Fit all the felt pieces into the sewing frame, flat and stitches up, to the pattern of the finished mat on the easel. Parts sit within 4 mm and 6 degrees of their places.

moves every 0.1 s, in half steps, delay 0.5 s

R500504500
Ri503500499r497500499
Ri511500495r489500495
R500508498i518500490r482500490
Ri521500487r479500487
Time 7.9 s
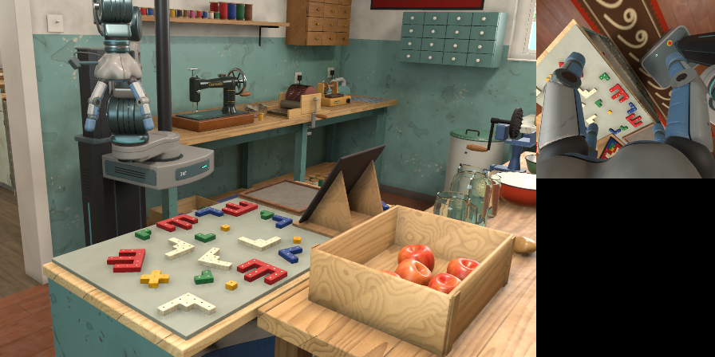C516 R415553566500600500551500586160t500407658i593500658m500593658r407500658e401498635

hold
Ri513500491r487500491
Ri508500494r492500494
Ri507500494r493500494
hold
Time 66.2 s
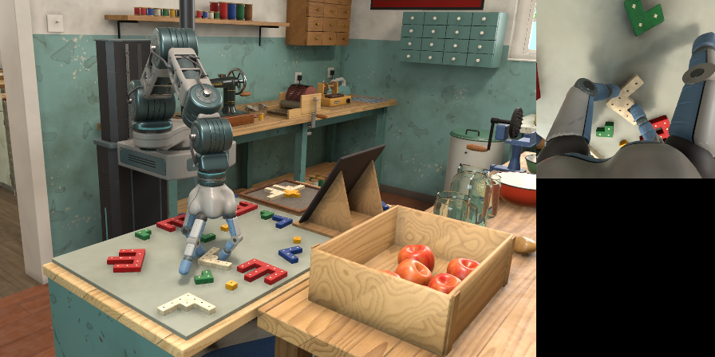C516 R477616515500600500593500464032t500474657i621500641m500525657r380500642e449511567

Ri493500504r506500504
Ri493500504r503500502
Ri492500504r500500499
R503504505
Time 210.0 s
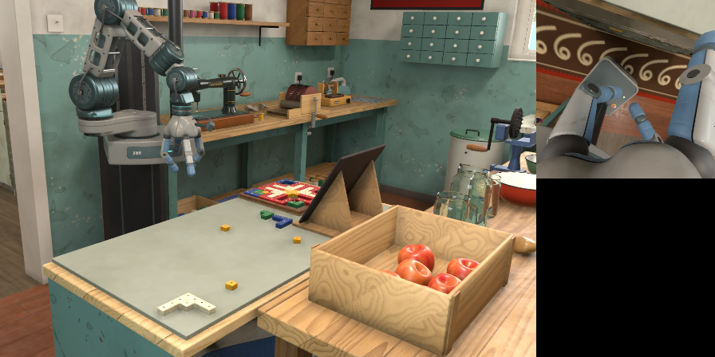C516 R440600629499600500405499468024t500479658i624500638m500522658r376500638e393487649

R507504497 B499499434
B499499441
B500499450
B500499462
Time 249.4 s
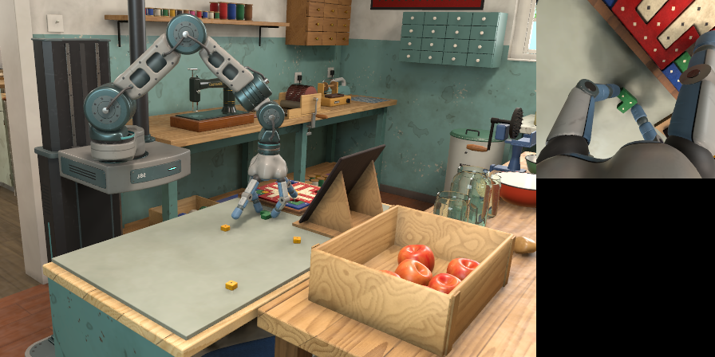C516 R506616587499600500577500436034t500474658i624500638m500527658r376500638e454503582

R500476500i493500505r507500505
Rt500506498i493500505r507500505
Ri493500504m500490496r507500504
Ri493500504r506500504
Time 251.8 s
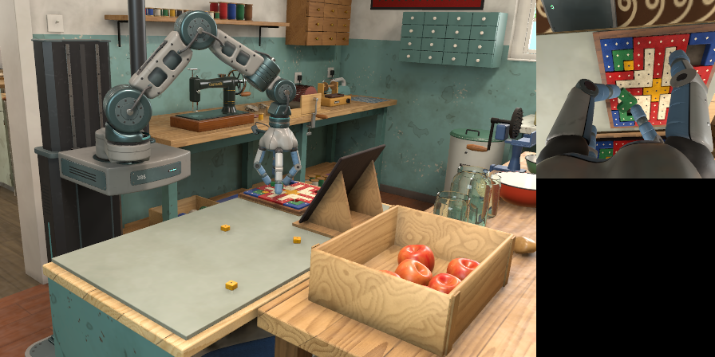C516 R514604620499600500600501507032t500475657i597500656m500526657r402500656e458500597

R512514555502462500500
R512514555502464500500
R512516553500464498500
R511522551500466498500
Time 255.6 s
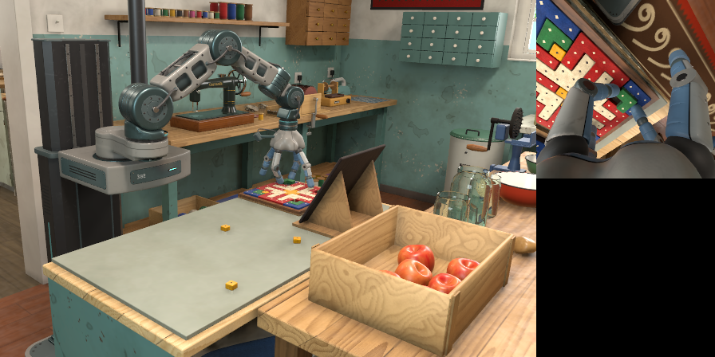C516 R522612654500600500564500577035t500473657i597500656m500527657r403500656e471511619

Rt500499501
Rm500503501
hold
hold
R500498500
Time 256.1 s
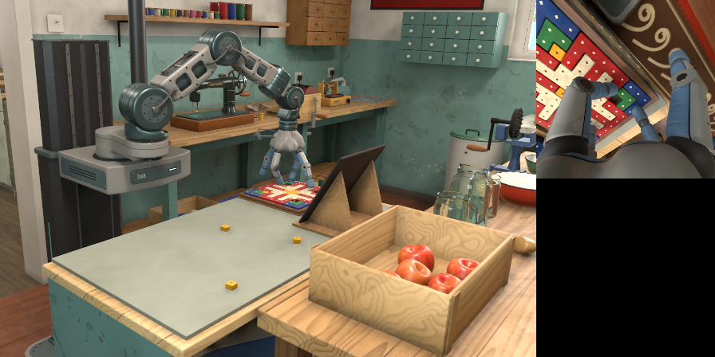C516 R522612654500600500564500577042t500469657i597500656m500530657r403500656e471511619

R499488496t500505500i527500482m500497501r473500482
R489480473m500495500
R476480445t500505500
R465482416t500504500m500494500
R457486403t500502499i502500498m500496498r498500498
R454492396t500506498i498500502m500491497r505500504e445474435
R454496396t500501499i500500499m500498499r499500500
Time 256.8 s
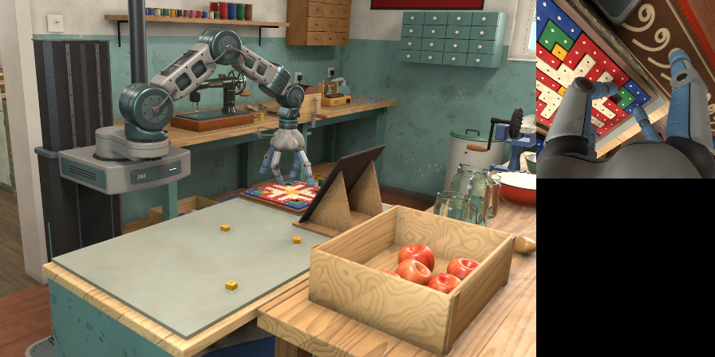C516 R522611654500600500564500577043t500470658i602500654m500532658r399500654e470510618

R454500396500502502500t500503499i498500502m500495498r502500502
R456502396t500503499i495500504m500494498r506500505
R456506396t500499501i501500499m500501501r499500499
R454506396t500501500i500500499m500498500r501500501
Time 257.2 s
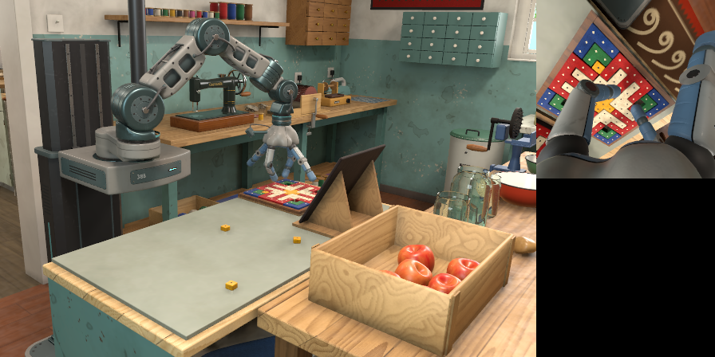C516 R515606639500600500564500577031t500476657i624500639m500526658r377500638e462503608

R454506396t500496502i504500496m500505503r495500495
R457506394
R457508394r497500497
R454510396t500499500
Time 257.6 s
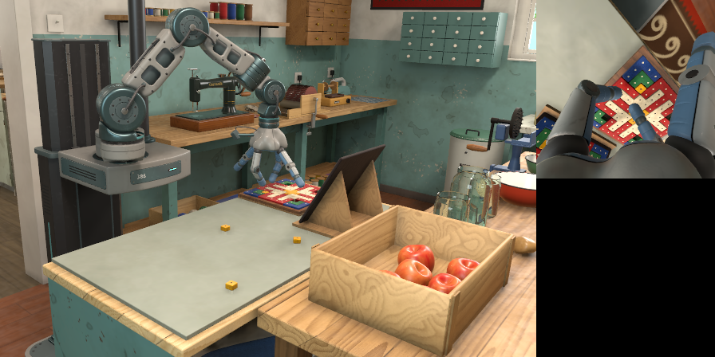C516 R505604617500600500564500577021t500479656i621500641m500520655r379500641e451498595

R454514396
R456518398498502500500
R460522407e472506464
R466524422500502502500e480512468
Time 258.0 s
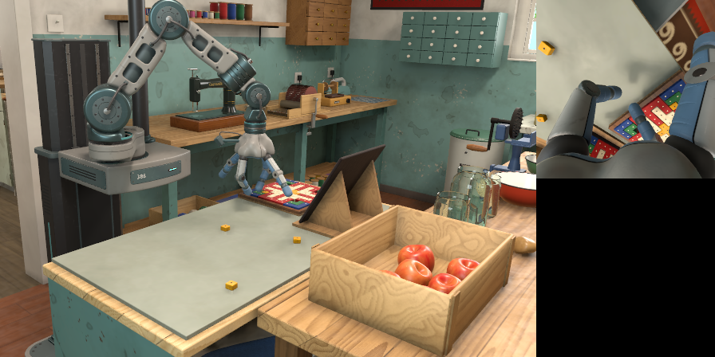C516 R496604595500600500564500577025t500477657i623500639m500522657r378500639e441494585

R476522443
R485520463
R493514482
hold
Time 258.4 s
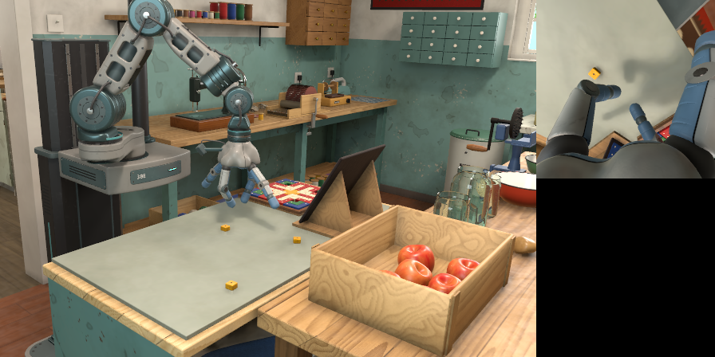C516 R486606574500600500564500577028t500476657i624500638m500523658r376500638e433493576

hold
R500506500
R500506500
hold
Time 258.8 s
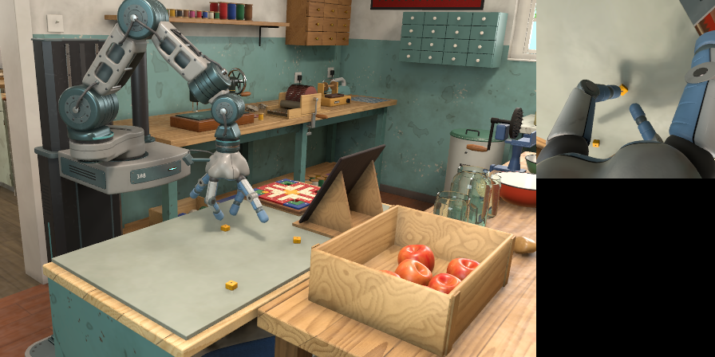C516 R481610561499600500565500576028t500476657i624500638m500523658r376500638e431495571

hold
R500520498500498500500
R500534498500496500500
R500538498
R500532500
R498520500
hold
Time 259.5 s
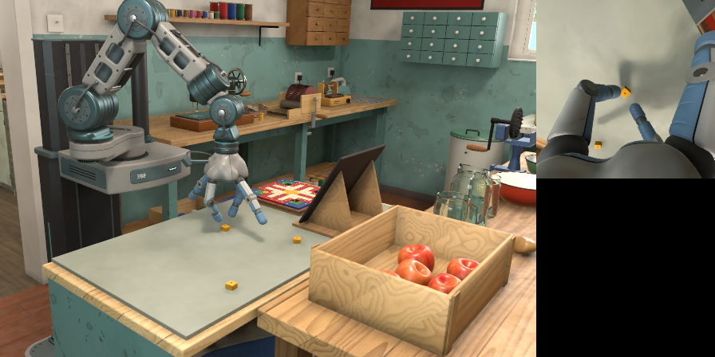C516 R480610560499600500565501576028t500476657i624500638m500523658r376500638e430495570

hold
Rt500504500m500495500
hold
Rt500505500m500495500
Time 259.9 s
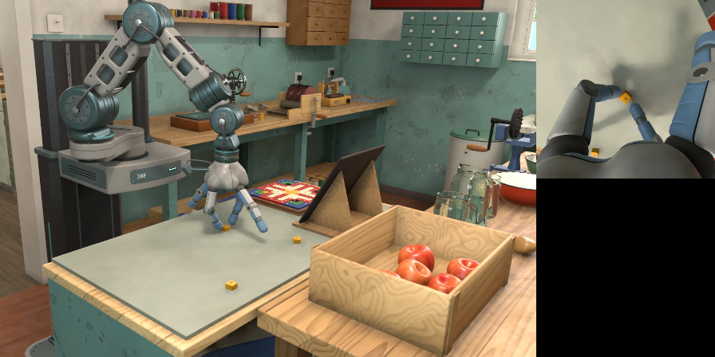C516 R480616560499600500563501577028t500476657i624500638m500523658r376500638e434497569

Rt500505500m500495500
Rt500505500m500495500
Rt500505500m500495500
Rt500501499m500497498
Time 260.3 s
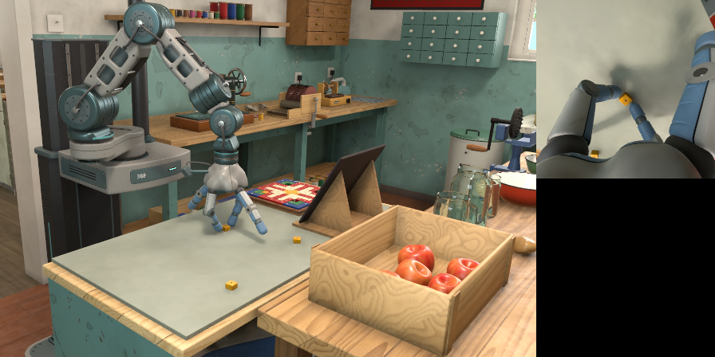C516 R480616560499600500564501577024t500478657i624500638m500521658r376500638e434497569

Rt500504497i498500502m500492495r503500503
R500506500t500505496i495500504m500490494r506500505
R500498500i493500506r507500506
R500486500t500506497i493500505r507500505
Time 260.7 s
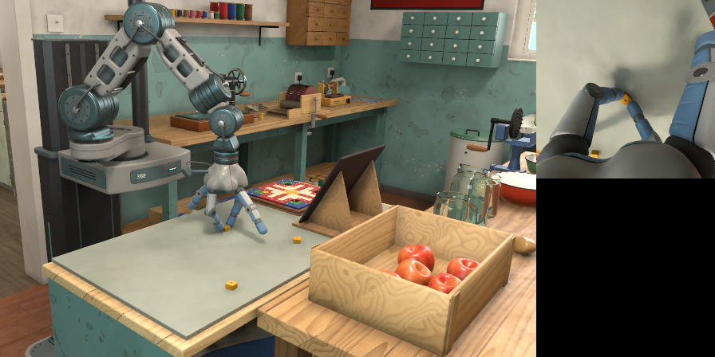C516 R480616560499600500564501577015t500483658i624500638m500517658r376500638e434497569

R500472500t500506498i493500505r507500505
R500466500i493500505r507500505
R500478500i493500505r507500505
R500496500500500500500i494500504r507500505
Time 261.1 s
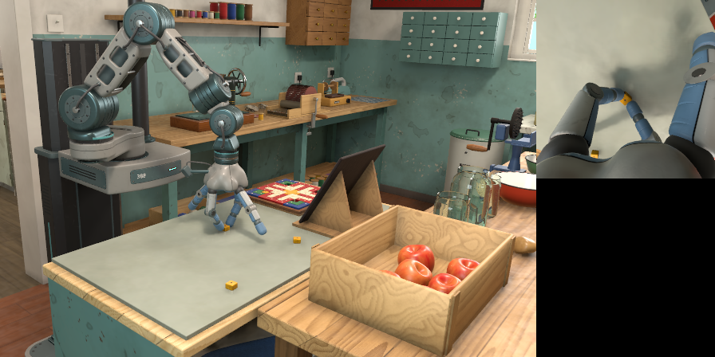C516 R480616560499600500564501577013t500483657i621500640m500515657r379500641e434497569

Ri493500504r507500504
Ri494500504r507500504
Ri495500503r507500504
R508500512i495500503r506500503
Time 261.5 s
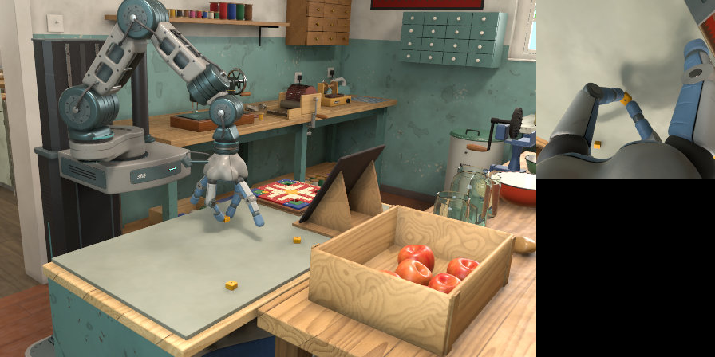C516 R480609560500600500564500577013t500483657i613500646m500515657r387500647e431494570

R518492534i494500503m500492496r505500503
R529486562i495500503r505500503
R539486585
R545490598i497500502r502500501
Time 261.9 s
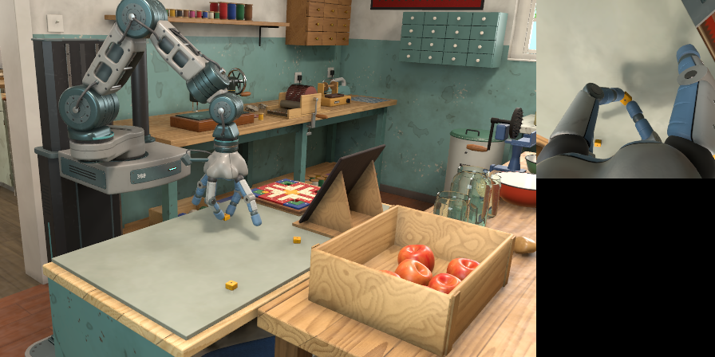C516 R480609560500600500564500577013t500483657i606500651m500515657r395500652e430494570

R546496602
R546500602
R548502601
R548506601e545516543
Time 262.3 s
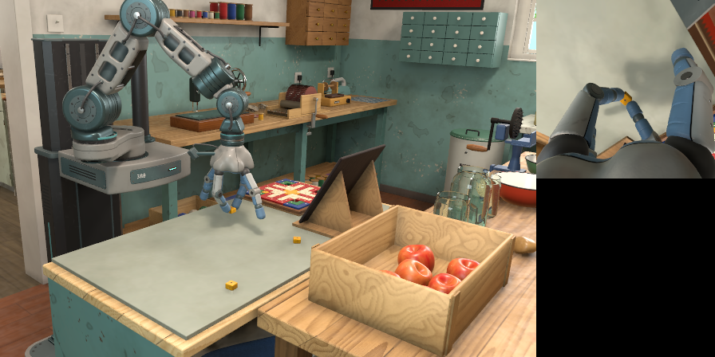C516 R485606569500600500564500577013t500484657i600500654m500515657r401500655e431493573

R548508603e541520544
R546508602
R546506602
R548510601
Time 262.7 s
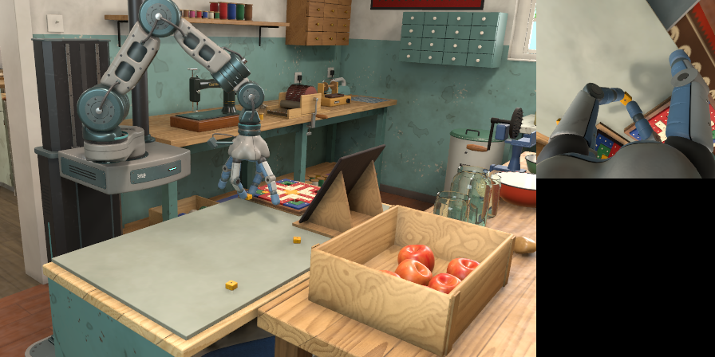C516 R494604589499600499564501577013t500484657i598500656m500515657r403500656e438493581

R546512600
R546514600
R546516600
R546522594
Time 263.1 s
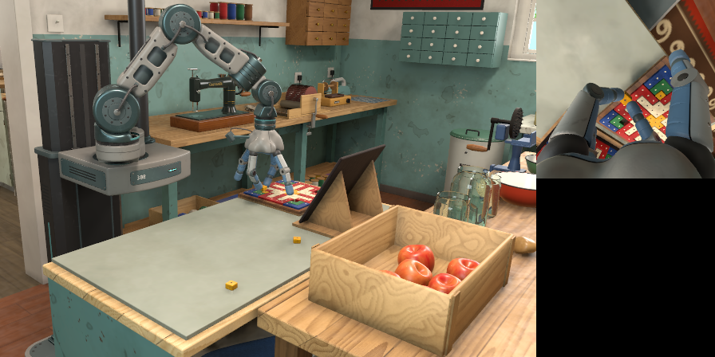C516 R504604611499600499564501577013t500484657i597500656m500515657r403500656e448497591

R539526585
R530524567e533532543
R520520544e518528526
R512516523e512518514
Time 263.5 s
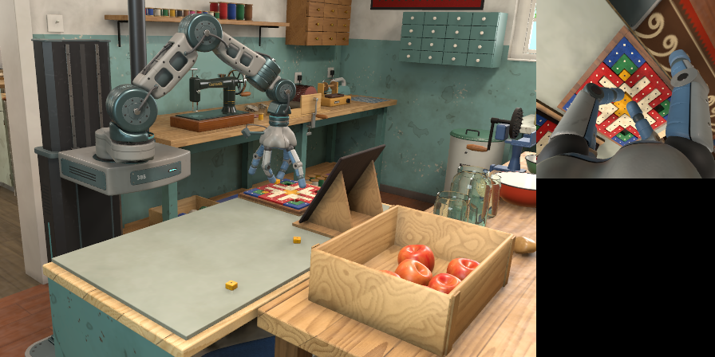C516 R514605632499600499564501577013t500484657i597500656m500515657r403500656e459502602

R504512509
hold
hold
R500504500
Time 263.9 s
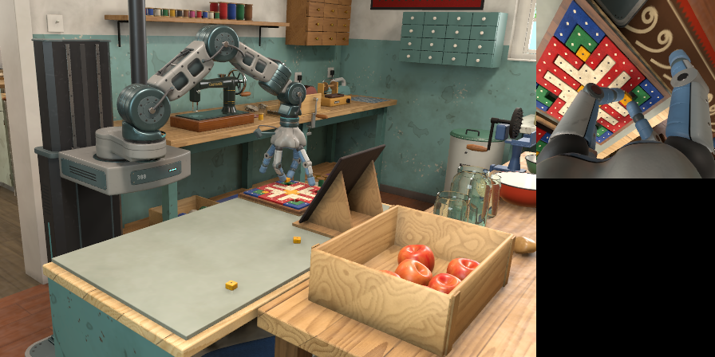C516 R522609648499600499564501577013t500484657i597500656m500515657r403500656e469508614

hold
hold
hold
hold
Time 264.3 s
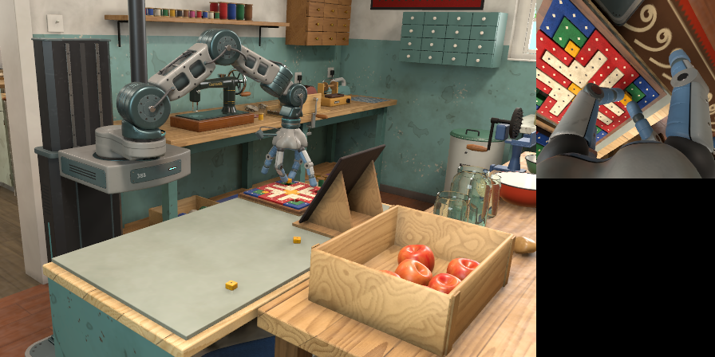C516 R523610650499600500564501577013t500484657i597500656m500515657r403500656e471511616

hold
R500506498
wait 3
R500510500
R500514500
R500516498
R500516498
R500514500
R500512500
